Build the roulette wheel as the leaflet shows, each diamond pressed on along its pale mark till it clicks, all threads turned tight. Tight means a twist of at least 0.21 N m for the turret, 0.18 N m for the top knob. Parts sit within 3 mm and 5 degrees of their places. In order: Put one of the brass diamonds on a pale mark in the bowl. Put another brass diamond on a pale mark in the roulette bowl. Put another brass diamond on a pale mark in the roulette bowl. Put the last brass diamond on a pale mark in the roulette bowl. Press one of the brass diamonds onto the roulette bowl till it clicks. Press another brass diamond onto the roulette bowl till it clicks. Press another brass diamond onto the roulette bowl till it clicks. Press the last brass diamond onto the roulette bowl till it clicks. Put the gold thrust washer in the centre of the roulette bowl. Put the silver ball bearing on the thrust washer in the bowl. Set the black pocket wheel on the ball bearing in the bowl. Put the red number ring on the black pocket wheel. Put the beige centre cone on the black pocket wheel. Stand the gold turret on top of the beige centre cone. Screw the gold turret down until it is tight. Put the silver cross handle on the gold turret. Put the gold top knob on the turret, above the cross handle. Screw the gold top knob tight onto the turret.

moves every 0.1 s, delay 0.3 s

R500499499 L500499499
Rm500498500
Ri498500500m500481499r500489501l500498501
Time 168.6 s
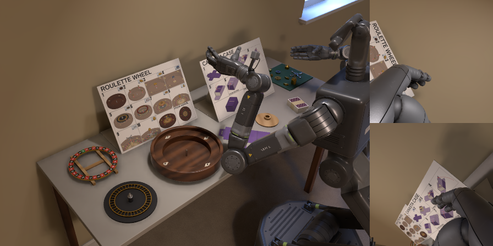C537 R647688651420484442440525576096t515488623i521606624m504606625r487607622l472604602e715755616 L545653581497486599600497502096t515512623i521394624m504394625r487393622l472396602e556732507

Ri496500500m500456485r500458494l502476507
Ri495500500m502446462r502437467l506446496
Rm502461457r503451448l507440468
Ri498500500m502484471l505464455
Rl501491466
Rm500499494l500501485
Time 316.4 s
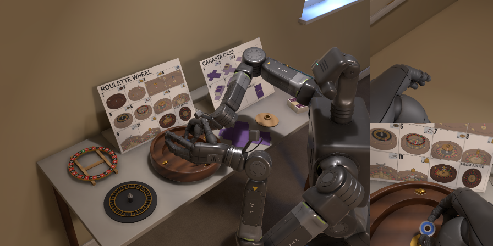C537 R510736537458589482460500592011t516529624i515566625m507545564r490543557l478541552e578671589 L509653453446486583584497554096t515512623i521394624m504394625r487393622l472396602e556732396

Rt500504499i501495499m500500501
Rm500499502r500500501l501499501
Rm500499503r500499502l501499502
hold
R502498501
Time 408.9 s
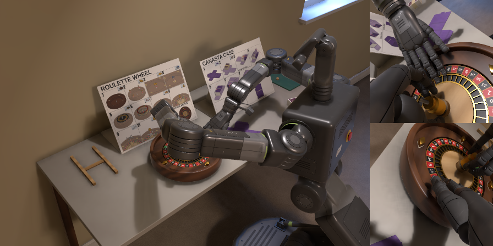C537 R548747555514599509415517450030t555604574i527643597m504653602r483644598l460623585e611688625 L509736535499600499431499428037t515479624i524427625m506427625r490460566l478461559e509663450

Rr500501500
hold
L501500500
Rm500500499r500499500 Lt500498500i500502500m500502500
Rr500499500 L501499501t500496500i500505500m500505500
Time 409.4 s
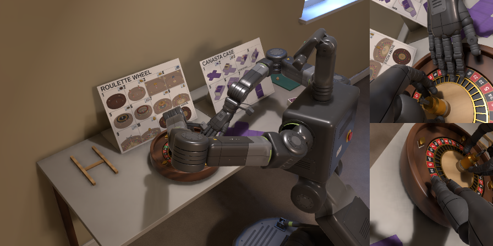C537 R548747555514599509415517450030t555604574i527643597m504654602r482645597l460623585e611688625 L509736535500600500472500404037t515479624i524427625m506427625r490460566l478461559e512663440

Rm500500499 L500499501t500496500
Rm500501497 Lt500496500i500505500m500505500
L501499501499501500500t500497500i500505500m500505500
Rm500502496 L501498501499502500500t500497500i500500499m500505500
Rm500502496 L501499500500503500500t500497500i500499500m500505500
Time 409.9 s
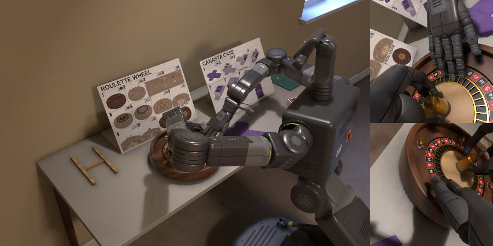C537 R548747555514599509415517449029t555604574i527643597m504652604r482644597l460623585e611688625 L509736535500600500472500404029t515476624i524431625m506431625r490460566l478461559e511663440

Rm500502495 L501499500500508500500t500499500m500503500
Rm500503494 L502499499500515500500t500497499i500503500m500502499
Rm500504492 L501499500500530500500t500493498i499506499m500503498r500500497l500500498
Rm500501495 L501499500500546500500t500490498i499506499m500504498l501500497
R501499500m499502496 L501499500500557500500m500506498r500500497
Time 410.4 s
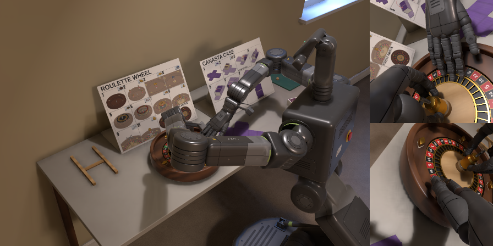C537 R548747555514599509415517450030t555604574i527643597m504653603r482645597l460623585e611688625 L509736535500600500467500406023t516473624i524432625m506437626r490460566l478461559e511664441

L502499500500561500500t499494499m500505498r500500497l501499498
Rm499502499r500500501 L502499500500562500500r500500497l500500498
L502499500500562500500i500504499m500504498r500500497l500500498
Rm499501500r500499502 L501499499499561500500t500493498r500500497l500500498e502499555
L501499499499562500500
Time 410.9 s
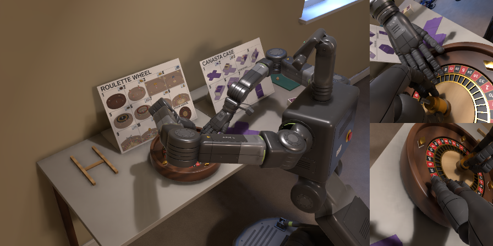C537 R548747555515599509415517449030t555604574i527644597m504654598r482645597l460623585e611688625 L509736535500600500412500452021t516471624i524434626m506437625r490460562l479460556e506671456

Rm500501500 L501499499499561500500r500499498l500499498
Rm500501501 L501499499499561500500e509490538
Rm500500501r500498502 L501499499500561500500e511480533
L500498499500561500500r499499499l500499499e512474526
Rm500500501r500499501 L500498499500561500500
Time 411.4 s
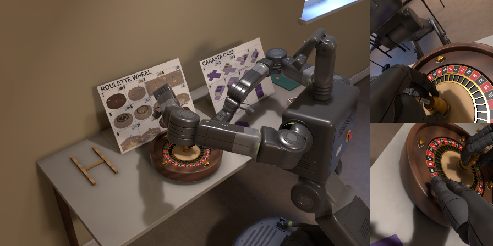C537 R548747555514599509415517449030t555604574i527644597m504654599r482645597l460623585e611688625 L509736536500600500414500551021t515472624i524435625m506437625r490460558l479460553e507671480

Rm500499501r499500500 L500499499499561500500e507482507
Rm500499501 L500499499499561500500t500492498i499504499r500499499
Rm500499501 L500499500500561500500t501491498m500505499
L500499500500561499500t501490497i499505498m500505498r500499499
Rr500499500 L500498500500561500500i499505499e498485475
